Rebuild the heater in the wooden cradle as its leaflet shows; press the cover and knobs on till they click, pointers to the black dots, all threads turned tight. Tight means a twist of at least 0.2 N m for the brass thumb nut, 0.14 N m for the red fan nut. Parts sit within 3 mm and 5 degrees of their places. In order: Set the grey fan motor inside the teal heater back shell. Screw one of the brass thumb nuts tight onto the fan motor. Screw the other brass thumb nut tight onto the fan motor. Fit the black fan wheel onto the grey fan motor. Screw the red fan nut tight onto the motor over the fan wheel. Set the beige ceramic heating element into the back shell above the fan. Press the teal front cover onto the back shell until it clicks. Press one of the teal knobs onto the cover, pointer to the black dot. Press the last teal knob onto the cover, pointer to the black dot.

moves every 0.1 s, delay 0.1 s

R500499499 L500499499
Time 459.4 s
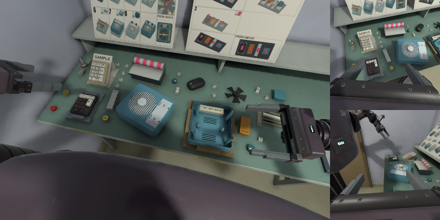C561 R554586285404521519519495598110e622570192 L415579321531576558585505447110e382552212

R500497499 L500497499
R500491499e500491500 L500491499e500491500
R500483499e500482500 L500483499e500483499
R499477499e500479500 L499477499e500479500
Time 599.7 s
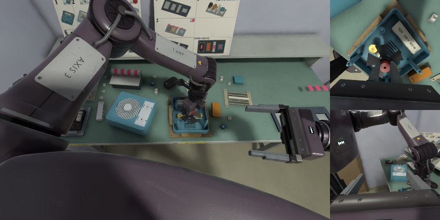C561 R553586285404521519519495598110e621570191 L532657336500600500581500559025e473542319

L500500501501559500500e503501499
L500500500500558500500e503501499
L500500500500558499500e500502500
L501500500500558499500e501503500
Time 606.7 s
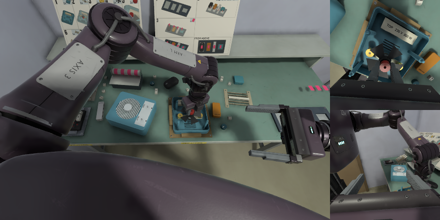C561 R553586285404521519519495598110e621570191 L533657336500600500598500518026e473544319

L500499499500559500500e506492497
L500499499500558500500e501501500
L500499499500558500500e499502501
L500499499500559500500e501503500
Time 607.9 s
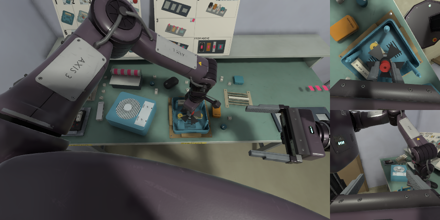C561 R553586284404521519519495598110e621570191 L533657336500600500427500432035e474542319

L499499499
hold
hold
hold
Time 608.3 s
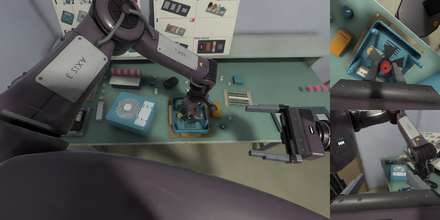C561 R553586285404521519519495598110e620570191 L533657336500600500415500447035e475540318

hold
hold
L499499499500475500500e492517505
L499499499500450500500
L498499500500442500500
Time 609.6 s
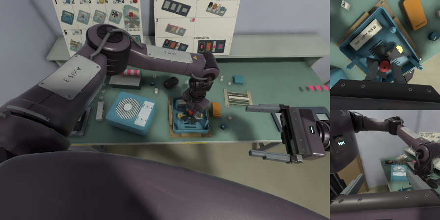C561 R553586284404521519519495598110e621570191 L533656336500600500580500440035e466558321

L499500499500441500500
L498500499500442500500e500510498
L498499499500442500500e502500499
L499499499500442500500e503498499
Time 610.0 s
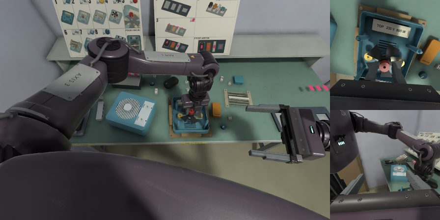C561 R553586284404521519519495598110e621570191 L533657336500600500593500536035e464564321

L500499499500441500500e504500499
L499500499500441500500e503501499
L499499499500442500500e502501499
L498499499500441500500e502501499
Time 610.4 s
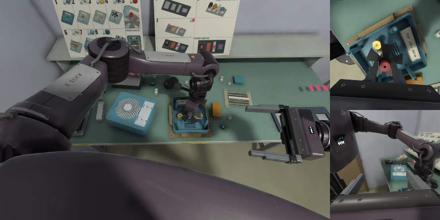C561 R553586284404521519519495598110e621570191 L533657336500600500541500591035e465564321

L498499499500441500500e503498500
L499499499500442499500e502500500
L499499499500442499494e503501500
L498499499500441500500
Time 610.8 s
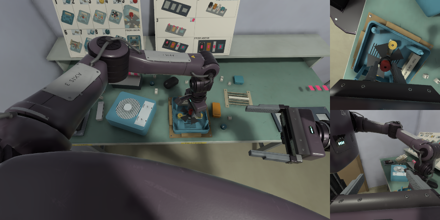C561 R553586284404521519519495598110e621570191 L533657336500600500445500583035e464564321

L499500499500445500500
L499500499500466500500
hold
L499499499500499499494
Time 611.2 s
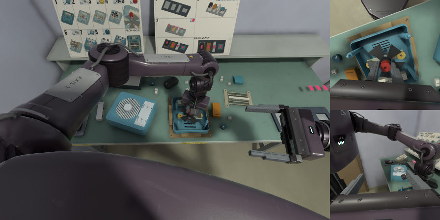C561 R553586284404521519519495598110e621570191 L533657336500600500406500534029e464567320

hold
L500499499500500500494
hold
L500499499500500500494
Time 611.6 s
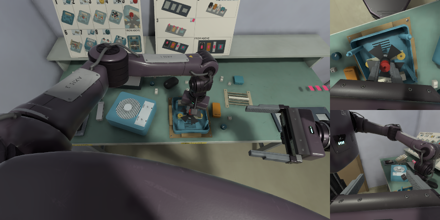C561 R553586284404521519519495598110e621570191 L533657336500600500406500533025e464567320

hold
hold
L500499499500525499500e503490502
L500499499500550499500
L500499499500559500500
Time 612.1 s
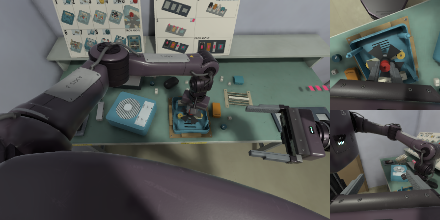C561 R553586284404521519519496598110e621570191 L533656336500600500418500557025e465563321

L500499499500559500500
L500499499500559499500
L500499499500559499500e505482500
L500499499500559500500
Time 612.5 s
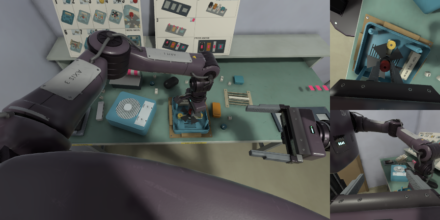C561 R553586284404521519519495598110e621570191 L533656336500600500482500598025e466559321

L500499499501559500500
L500499499501558500500
L500499499500558500500e510483498
Re501500502 L500499499500559499500
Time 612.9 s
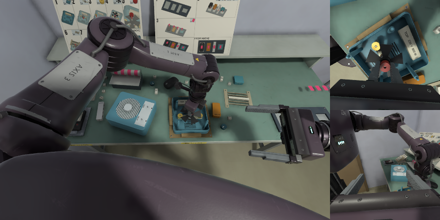C561 R553586285404521519519495598110e621570191 L533657336500600500573500568025e470550321

L500499499500559500500
L500499499500558500500
L500499499500558499500e506489497
L500499499500559499500e504496498
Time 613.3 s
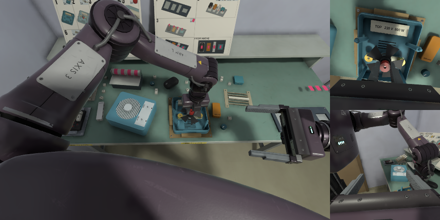C561 R553586285404521519519495598110e621570191 L533657336500600500599500485025e474543319

L500499499500559500500e501501500
L500499499500559499500e500500500
L500499499500559499500e502499499
L499499499500558500500e503500499
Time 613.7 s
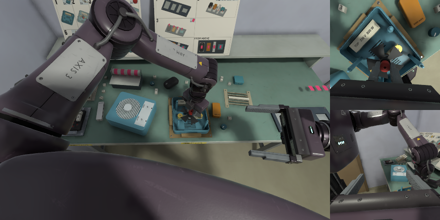C561 R553586284404521519519495598110e621570191 L533657336500600500559500419025e474542319

L499499499500558500500e501503500
L499499499500559500500e501503500
L499499499500559500511e500501500
L499499499500558500500e501503500
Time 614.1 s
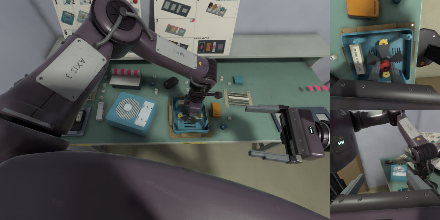C561 R553586284404521519519495598110e621570191 L533657336500600500474500404025e474542319

L499499499500554500500
L499499499500534500500
L499499499500512500500
hold
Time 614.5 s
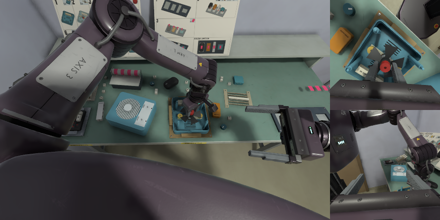C561 R553587284404521519519495598110e621570191 L533657336500600500415500447036e475541318

L498500500
hold
hold
hold
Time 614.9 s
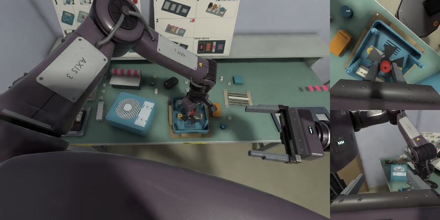C561 R553587285404521519519495598110e621570191 L533657336500600500415500447036e475541318

L499499499500475500500e493516504
L499499499500450500500
L498499500500442500500
L498498499500442500500
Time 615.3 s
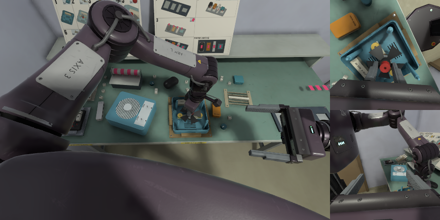C561 R553586285404521519519496598110e621570191 L533656336500600500459500409036e471547320

L498499499500442500500
L499500499500441500500
L499500499500441500500e497515500
L499499499500442500500
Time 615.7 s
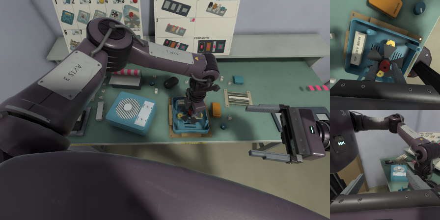C561 R553586284404521519519495598110e621570191 L533657336500600500546500411036e467555321

L499499499501442500500
L499500499500441500500
L499499499500441499500
L498499499500442500500
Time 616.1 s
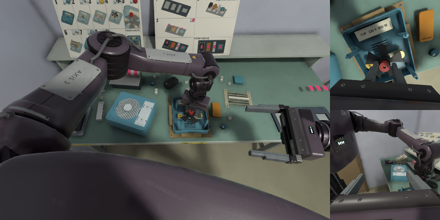C561 R553586284404521519519495598110e621570191 L533657336501600500598499481036e465562321

L498500499500442500500e502506499
L499500499500441500500e503500499
L500499499500441500500e504498499
L499499499500442500500e503501499
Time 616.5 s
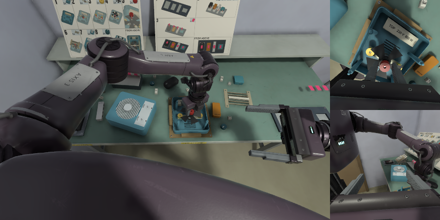C561 R553586284404521519519495598110e621570191 L533657336500600500583500556036e464564321

L499499499500441500500e502501499
L498499499500441500500e504497500
L499499499500442500500
L499499499500442500500e503501499
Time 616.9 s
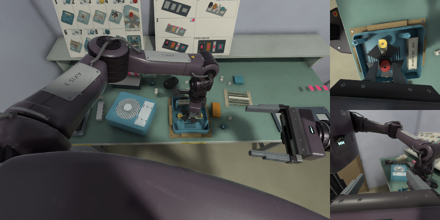C561 R553586284404521519519495598110e621570191 L533656336500600501498499600036e465564321

L498500499500441499500e502498500
L499499499500441499494e502499500
L499499499499441500500
L499499499500445500500
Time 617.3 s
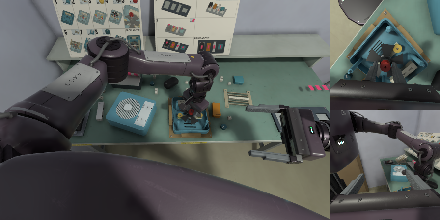C561 R553586285404521519519495598110e621570191 L533656336500600500420500560036e465564321

L498500499500466500500
L498500499500489499494
L499499499
L500499499500500500494
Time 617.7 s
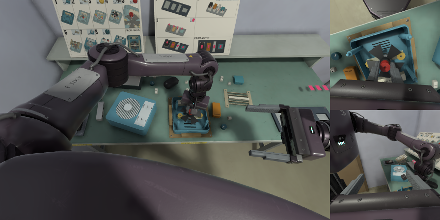C561 R553586284404521519519495598110e621570191 L533657336500600500406500534027e464567320

hold
L500499499500500500494
hold
hold
L500499499500525499500e505486502
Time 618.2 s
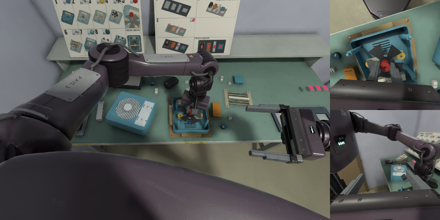C561 R553586284404521519519495598110e621570191 L533657336500600500406500533026e464567320

L500499499500550500500
L500499499500559500500e507480501
L500499499500559500500
L500499499500559500500
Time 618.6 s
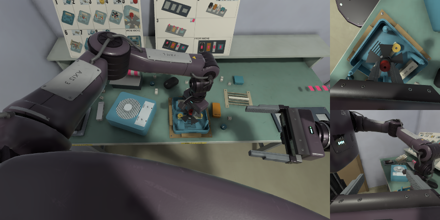C561 R553586285404521519519495598110e621570191 L533657336500600500460500592026e467559321

L500499499500559499500e507483500
L500499499500559499500
L500499499500559500500
L500499499501558500500
